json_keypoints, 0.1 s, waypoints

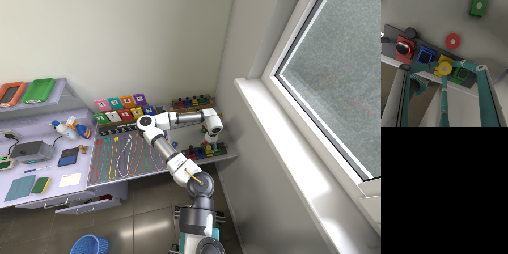R -2 -543 54, 0 -1 -100, -98 -22 0, 34, tips 0 -23 199, 21 13 199, -20 11 199. Base. Head -84 56. Camera 80 -81 998, 6 -55 -83, -99 -11 0
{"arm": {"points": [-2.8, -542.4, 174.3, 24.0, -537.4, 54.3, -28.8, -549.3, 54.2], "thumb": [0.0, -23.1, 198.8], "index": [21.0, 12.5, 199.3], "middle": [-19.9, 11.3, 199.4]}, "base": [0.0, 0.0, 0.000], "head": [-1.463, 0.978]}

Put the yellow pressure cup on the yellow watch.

{"arm": {"points": [-3.3, -540.8, 171.2, 15.5, -536.7, 51.1, -22.9, -545.5, 51.2], "thumb": [0.0, -17.8, 198.0], "index": [13.5, 7.3, 197.3], "middle": [-12.7, 7.0, 197.3]}, "base": [-0.1, 0.4, 0.000], "head": [-1.447, 0.977]}
